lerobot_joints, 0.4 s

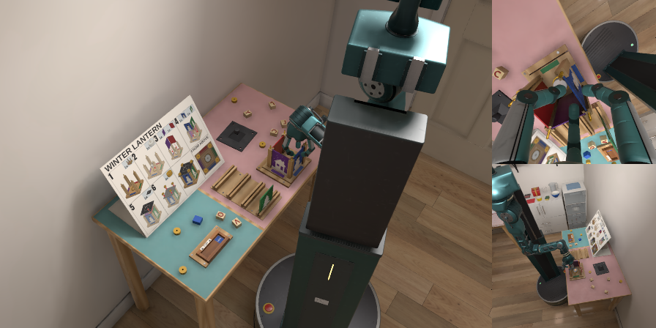R joints -64 -12 116 -32 -80 -129, 246 214 124, -1 -2 -100, -98 -20 1, 31, tips 0 -24 153, 20 12 153, -21 12 153. Torso joints 812. Base. Camera -913 44 1469, 60 19 -78, 31 -95 1
{"j1.pos": -64.5, "j2.pos": -11.8, "j3.pos": 116.1, "j4.pos": -31.5, "j5.pos": -80.3, "j6.pos": -129.1, "grip.pos": 21, "thumb_x.pos": 0.0, "thumb_y.pos": -23.6, "thumb_z.pos": 152.9, "index_x.pos": 20.5, "index_y.pos": 11.8, "index_z.pos": 152.8, "middle_x.pos": -20.6, "middle_y.pos": 11.9, "middle_z.pos": 153.0, "t1.pos": 811.9, "forward.pos": 0.0, "left.pos": 0.0, "turn_left.pos": 0.0}

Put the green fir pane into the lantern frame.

{"j1.pos": -78.5, "j2.pos": -19.4, "j3.pos": 127.4, "j4.pos": -38.9, "j5.pos": -81.6, "j6.pos": -113.6, "grip.pos": 21, "thumb_x.pos": 0.0, "thumb_y.pos": -23.9, "thumb_z.pos": 152.9, "index_x.pos": 20.3, "index_y.pos": 11.9, "index_z.pos": 152.9, "middle_x.pos": -20.8, "middle_y.pos": 12.1, "middle_z.pos": 152.4, "t1.pos": 811.9, "forward.pos": 0.1, "left.pos": 0.0, "turn_left.pos": 0.0}
